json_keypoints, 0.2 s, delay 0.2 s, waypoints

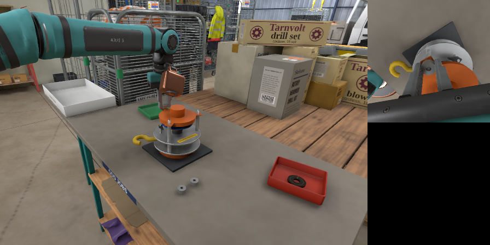R 713 81 166, 0 0 -100, 94 -33 0, 22. Base. Camera 260 -521 454, 61 66 -43, 74 -67 2
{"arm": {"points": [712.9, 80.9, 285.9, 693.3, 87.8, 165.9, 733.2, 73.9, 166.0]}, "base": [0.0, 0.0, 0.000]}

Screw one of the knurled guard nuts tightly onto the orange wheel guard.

{"arm": {"points": [713.2, 81.2, 285.5, 709.9, 90.3, 165.5, 716.7, 71.3, 165.6]}, "base": [0.2, 0.2, 0.000]}
